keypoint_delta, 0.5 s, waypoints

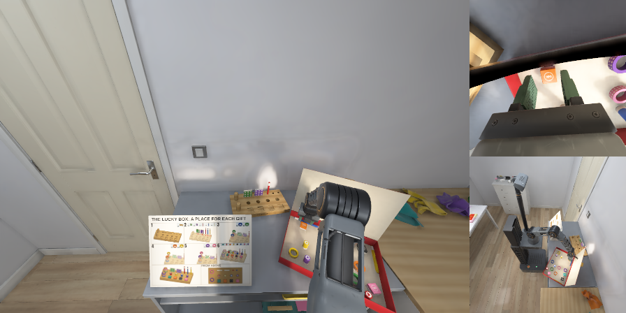R 386 732 538, 13 97 23, 88 0 -48, 44. Base. Camera 808, 0 53 85, 100 0 0

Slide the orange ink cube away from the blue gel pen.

R499551500 B500500500
